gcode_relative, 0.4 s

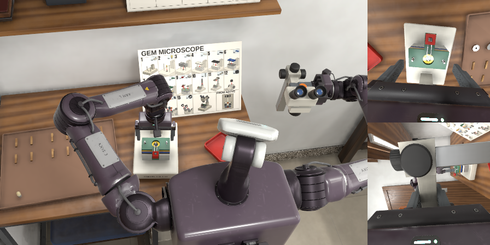R 483 -348 346, 15 99 0, 0 0 -100, 30. L 481 124 164, 0 1 -100, 15 99 1, 110. Base. Camera -357 224 1404, 58 -14 -81, -17 -98 4

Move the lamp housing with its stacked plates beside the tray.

T1 G91 G1 X0.0 Y0.0 Z0.0 A0.0 B0.0 C0.0 S0.0
T2 G91 G1 X-0.6 Y-0.4 Z-17.0
